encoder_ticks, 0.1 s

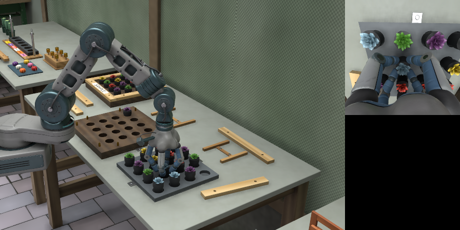R joints 31 -8 27 113 0 40 -83, 538 -226 43, 0 0 -100, 50 87 0, 33, tips 0 -24 158, 27 0 158, 0 28 158, -26 0 158. Torso joints 577. Base. Camera 87 -1547 894, 31 85 -42, 94 -34 1
2403,1952,2360,3330,2047,2501,1107,33,0,-24,158,27,0,158,0,28,158,-26,0,158,577,0,0,2048

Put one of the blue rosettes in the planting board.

2403,1952,2352,3330,2047,2510,1107,18,0,-18,155,16,0,153,0,18,153,-15,0,154,577,0,0,2048
